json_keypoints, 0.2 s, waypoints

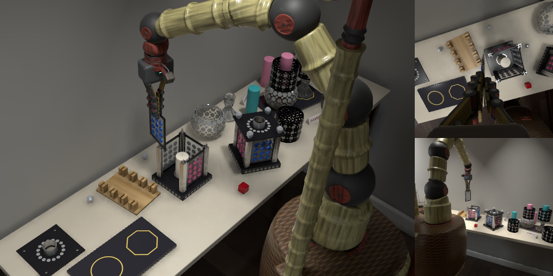R 575 263 1095, 0 0 -100, 4 -100 0, 2. Base. Camera -546 820 2056, 63 -42 -65, -52 -85 5
{"arm": {"points": [574.2, 263.3, 1215.3, 574.1, 274.0, 1095.2, 575.0, 251.8, 1095.3]}, "base": [0.0, 0.0, 0.000]}

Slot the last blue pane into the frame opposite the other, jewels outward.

{"arm": {"points": [564.4, 241.9, 1208.4, 563.0, 251.3, 1088.3, 566.4, 231.5, 1088.4]}, "base": [0.2, 0.0, 0.000]}
